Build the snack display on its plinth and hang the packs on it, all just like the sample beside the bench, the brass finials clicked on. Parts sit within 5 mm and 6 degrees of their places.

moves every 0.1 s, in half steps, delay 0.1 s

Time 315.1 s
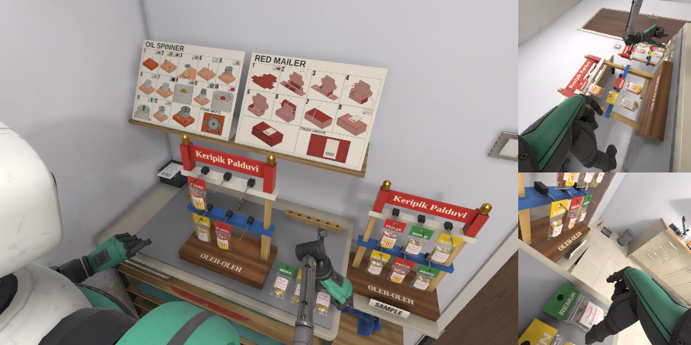C536 R562698359496600502592505462069t515489623i515604624m506544574r490540566l478539560e517646285 L414670381540554574425566492040t515491615i515416616m506457574r490460566l479461559e340636275

R506520498
R513510494t500502500
R519502491t500504501i500498500
R519496491t500508502i500494502m500500499r500501499l501500499
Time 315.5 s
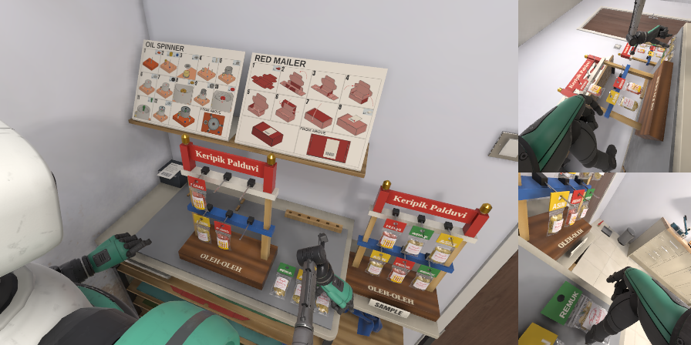C536 R563703359496600502592505462069t515490624i515604624m506544574r490540566l478539560e516646285 L414670382540554574425566492040t515491615i515416616m506457574r490460566l479461559e340636275

R507490496t500512502i500491502m500500497r500501498l501500497
R494484502t500501500i500498500m500500501r500500501l501500500
R483486507499500496500t500502499i500495499m500500501r500500501l500500501
R475494511498500494500t500504498i500497498
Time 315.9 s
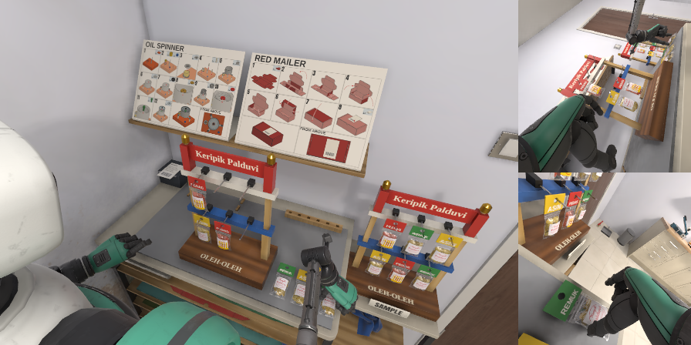C536 R565701358496600502592505462054t515499625i515594627m506543573r490540565l479539558e517646284 L414670382540554574425566492040t515491615i515416616m506457574r490460566l479461559e340636275

R472500511498500494500t500509494
R475502511499500496500t500508494i500493492
R483502507t500505494
R494500502499500498500t500503501i500496498l500500499
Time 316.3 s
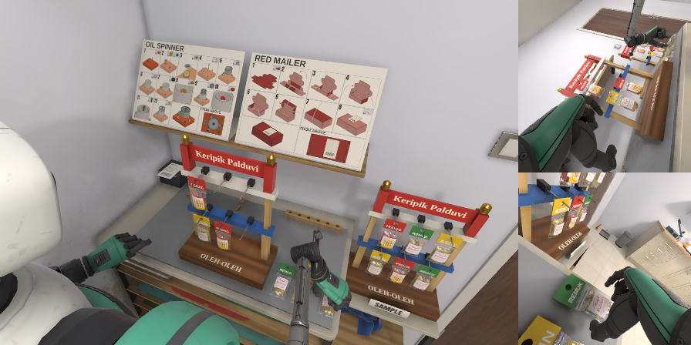C536 R560700360500600501593500462045t515506620i515588624m506543574r490540566l479539560e515646286 L414670382540554574425566492040t515491615i515416616m506457574r490460566l479461559e340636275

R500500500t500508499i501494499m500500497r500500498l500501498
Rt499500499i500500499m500500501r500500501l501500500
Rt497498497m500500501r500500501l501500501
R503504497500498500500t500496498r500500501
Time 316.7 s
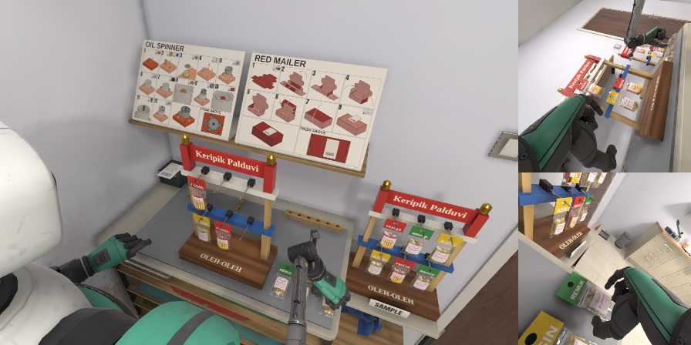C536 R559701361501600500593500462035t515512619i516581619m506544573r490540565l478539558e514647286 L414670382540554574425566492040t515491615i515416616m506457574r490460566l479461559e340636275

R509514495500496500500
R509522495501496502500
R504524499i500500499
R500522500500498500500t500505492i500496492
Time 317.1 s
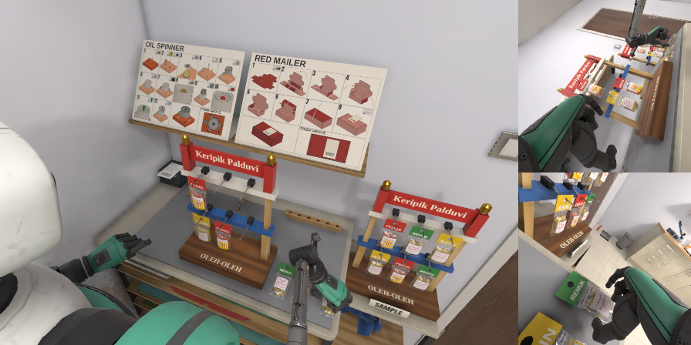C536 R560703360500600501593500464041t515509617i515585618m506544574r490540566l479539560e515647286 L414670382540554574425566492040t515491615i515416616m506457574r490460566l479461559e340636275

R498516501
R500510500t500505493i500496493
R498508501t501504496i501495496
R498506501t501502498i501495497
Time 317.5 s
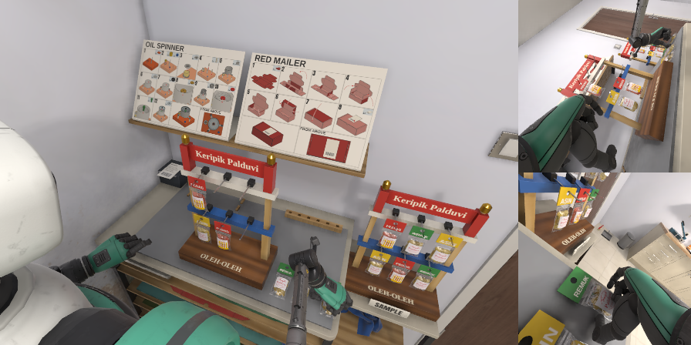C536 R560707360500600500594500465033t515514609i515581610m506544574r490540566l479539560e514647286 L414670382540554574425566492040t515491615i515416616m506457574r490460566l479461559e340636275

R497506500t500502500i500498501
Rt500504500i500496501m500500498r500500498l500500498
Rm500500497r500500497l500500497
Rm500500497r500500497
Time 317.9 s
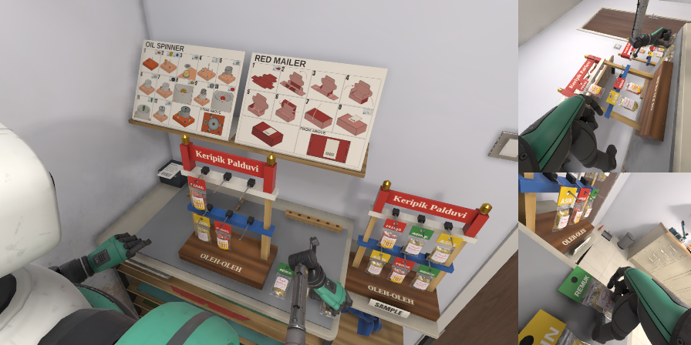C536 R560708360501600501594500465031t516515608i515580609m506544574r490540566l479539559e514647286 L414670381540554574425566492040t515491615i515416616m506457574r490460566l479461559e340636275

Rm500500497r500500497l501500497
hold
R499492498m500500497r500501498l500501498
R499470498
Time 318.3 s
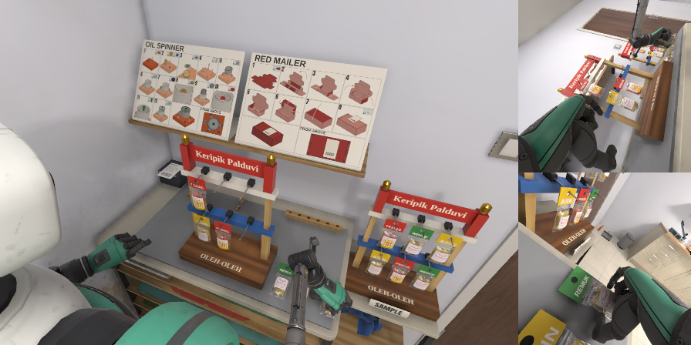C536 R560707360501600501594500465030t516516608i515579610m506544570r490540562l479539555e514647286 L414670381540554574425566492040t515491615i515416616m506457574r490460566l479461559e340636275

R488446508507502496500i500496499m500500498r500501498
R469430516519508489500t500504499i501495498m500500498l500501499e498506480
R445430519528510483500t500505499m500501498r500501498l500501498
R425438515531508484500i501494499m500500497r500501498
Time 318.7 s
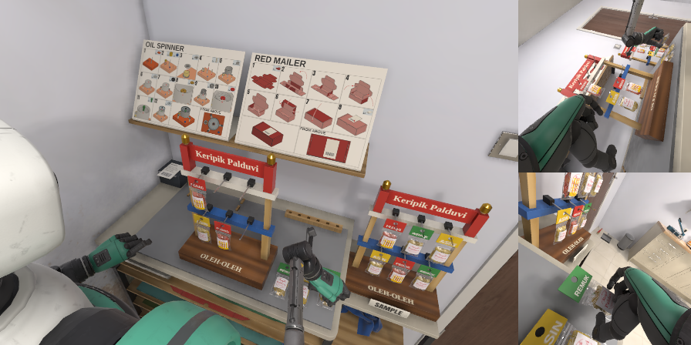C536 R556695363506599510592498462030t516516608i516578610m506544567r490541560l478540554e514648283 L414670382540554574425566492040t515491615i515416616m506457574r490460566l479461559e340636275

R410446507534504484500i501494499m500500497r500501498l500501498
R404450499535502485500t500506499m500500497r500501498
R401450493535500485500
R402450488535496485500e473514451
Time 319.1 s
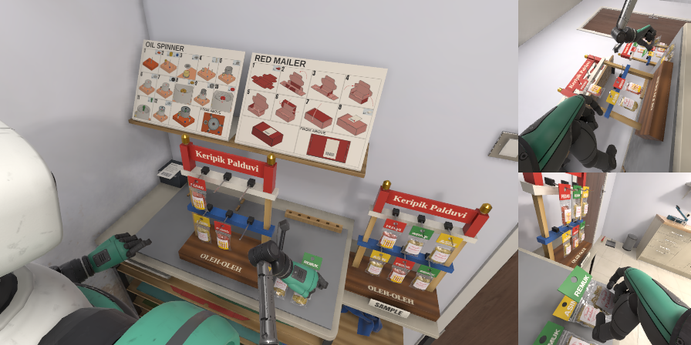C536 R537683365518592534591497458030t516516608i516578610m506544564r490543557l478542552e507652275 L414670382540554574425566492040t515491615i515416616m506457574r490460566l479461559e340636275

R402448488536494487500e478510453
R402448488536494487500e476508460
R403448492535494488500e474506470
R404446496535494488500e473506481
